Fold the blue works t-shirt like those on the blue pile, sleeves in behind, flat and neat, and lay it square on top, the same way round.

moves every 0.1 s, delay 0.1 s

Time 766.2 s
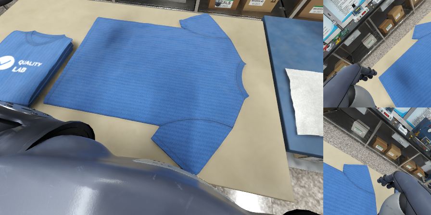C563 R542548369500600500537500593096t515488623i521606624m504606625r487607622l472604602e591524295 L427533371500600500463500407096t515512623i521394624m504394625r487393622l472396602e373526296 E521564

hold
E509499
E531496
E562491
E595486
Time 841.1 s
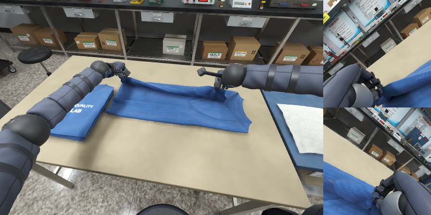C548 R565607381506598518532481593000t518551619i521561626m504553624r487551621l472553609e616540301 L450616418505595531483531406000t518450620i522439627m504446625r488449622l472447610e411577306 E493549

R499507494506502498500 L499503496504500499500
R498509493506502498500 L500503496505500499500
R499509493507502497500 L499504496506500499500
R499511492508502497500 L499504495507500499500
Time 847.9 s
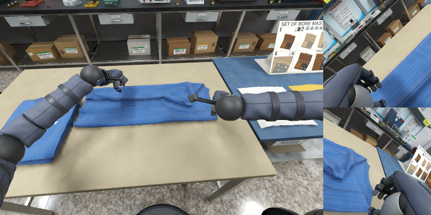C548 R556610353508598519537479591024t515527624i521566626m504566625r487567621l472568610e618548298 L451611392504598520483521404024t515473625i521434626m504434625r488433622l472431609e397582295 E493549

B500500422
B500500422
B500500424
B500500428
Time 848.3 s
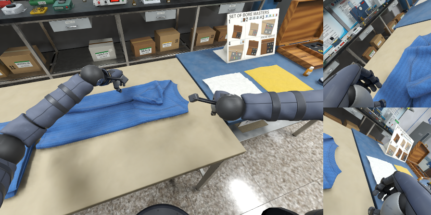C548 R556610353508598519537479591024t515527624i521566626m504566625r487567621l472568610e618548298 L451611392504598520483521404024t515473625i521434626m504434625r488433622l472431609e397582295 E493549

B500500433
B500500439
B500500446
B500500455
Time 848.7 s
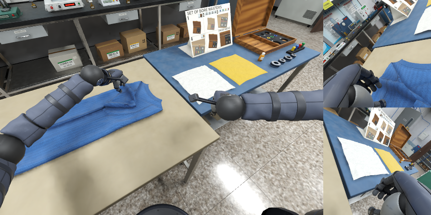C548 R556610353508598519537479591024t515527624i521566626m504566625r487567621l472568610e618548298 L451611392504598520483521404024t515473625i521434626m504434625r488433622l472431609e396582295 E493549

L499500500 B500500465
R498500500 L498500499 B500500475
B500500486
R498499500 L498500499 B502500497
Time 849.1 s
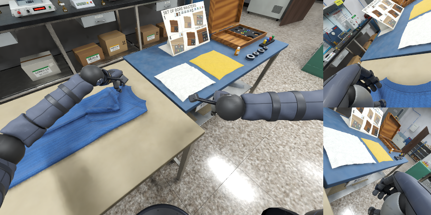C548 R556610353508598519537479591024t515527624i521566626m504566625r487567621l472568610e618548298 L451611392504598520483521404024t515473625i521434626m504434625r488433622l472431609e396582295 E493549

L498500500 B512500510
B527500523
R498502504 L498503503 B541501534
B551502541
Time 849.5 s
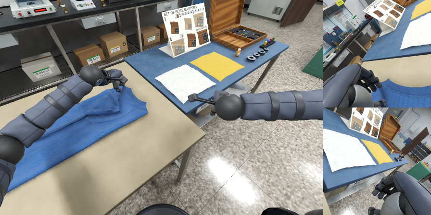C548 R555609354508598520537478591024t515527624i521566626m504566625r487567621l472568610e618548300 L450610392504598521483521404024t515473625i521434626m504434625r488433622l472431609e396583297 E493549

B554502543
L498500500500500500500 B551502540
B543501534
B531501524
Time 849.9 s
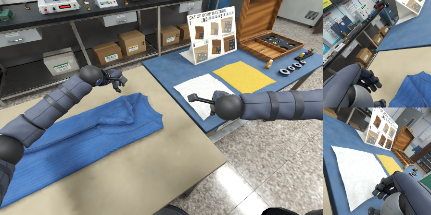C548 R555610353508598519537479591024t515527624i521566626m504566625r487567621l472568610e618548298 L450612391504598520483520404024t515473625i521434626m504434625r488433622l472431609e396582294 E493549

L502498498 B516500512
R502498497 L503498498 B504500509
B499500518
L500497497 B499500535
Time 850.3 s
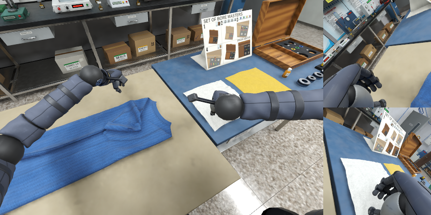C548 R556610353508598519537479591024t515527624i521566626m504566625r488567621l472568610e618548298 L451612391504598520483520404024t515473625i521434626m504434625r488433622l472431609e396582294 E493549

R497500501 L497501500 B500500551
L496503502 B500500561
L497501500 B500500565
B500500564
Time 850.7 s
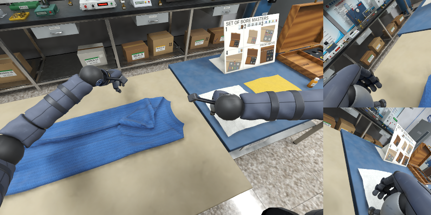C548 R555610353508598519536479591024t515527624i521566626m504566625r487567621l472568610e618548298 L450612391503598520483521404024t515473625i521434626m504434625r488433622l472431609e396582294 E493549

B500500557
R500500500 B500500546
B500500531
R501500500 L502500500 B500500515
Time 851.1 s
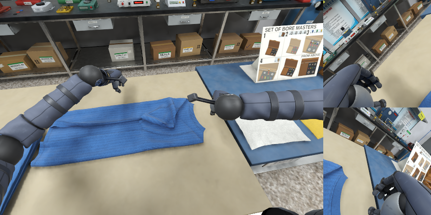C548 R555610353508598519537479591024t515527624i521566626m504566625r488567621l472568610e618548299 L450611391504598521483521404024t515473625i521434626m504434625r488433622l472431609e396582295 E493549

R503500499 L503499500
L503499500
hold
hold
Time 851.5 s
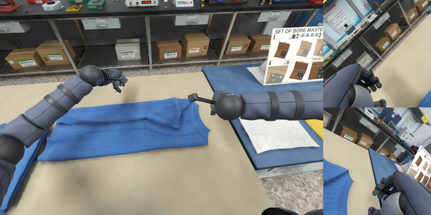C548 R556610353508598519537479591024t515527624i521566626m504566625r488567621l472568610e618548299 L451611392504598521483521404024t515473625i521434626m504434625r488433622l472431609e396583295 E493549

hold
hold
hold
R496499500499500500500 L495499498499499500500
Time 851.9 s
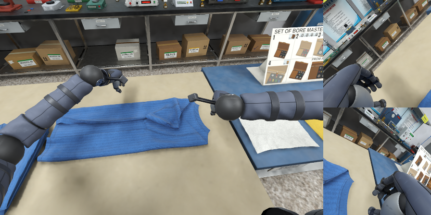C548 R556610353508598519537479591024t515527624i521566626m504566625r488567621l472568610e618548298 L451611391504598520483521404024t515473625i521434626m504434625r488433622l472431609e396582295 E493549

R490498501498500501500 L488498496497499500500
R486497502497500501500 L483497495496498500500
R485497502496500501500 L481498494496498500500
R484497502496500502500 L480498493495498500500
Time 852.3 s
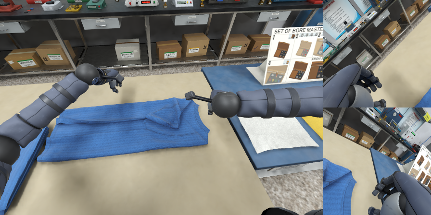C548 R552609353507598517537482591024t515527624i521566626m504566625r488567621l472568610e616548301 L446611390503598517485517403024t515473625i521434626m504434625r488433622l472431609e394581294 E493549

R482497503495500502500 L478497492494497501500
R480498503495500502500 L476497491494497501500
R478498503495499502500e483496514 L474497491494497500500
R477498503494499502500e483496514 L473498490493497500500
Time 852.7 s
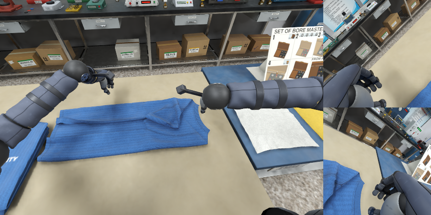C548 R544608354504599510537490592024t515527624i521566626m504566625r488567621l472568610e610547307 L436610386502600509489509401024t515473625i521434626m504434625r488433622l472431609e390579291 E493549

R476498503494500502500e481496515 L472498489493496501500
R476499503494500503500 L472499488493496501500
R476499504494500503500 L472499487493496500500
R476500504494500502500 L471500486492496500500
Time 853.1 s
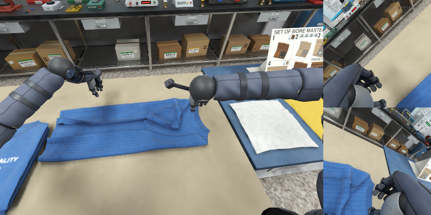C548 R534609356500600501537499593024t515527624i521566626m504566625r488567621l472568610e602547314 L424610382501600499494499400024t515473625i521434626m504434625r488433622l472431609e385576288 E493549

R475499504494500502500 L471499486492496500500
R475499504493500503500 L471500487492496501500
R476500504493499503500 L472500487493497501500
R477501504493499503500 L474500486493497500500
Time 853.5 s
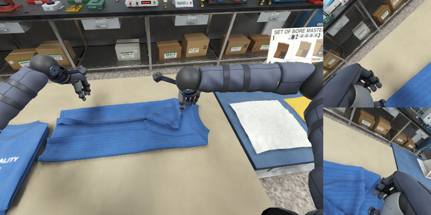C548 R523608357497599490537510592024t515527624i521566626m504566625r488567621l472568610e593547319 L411610375500599487501487401024t515473625i521434626m504434625r488433622l472431609e381574284 E493549

R478502504493500503500e481499508 L474501486492497500500e495497496
R479504504493500503500 L475504487492497500500e493495494
R480506504493500503500 L477506486493497499500
R481507503493500503500 L478506486494497499500
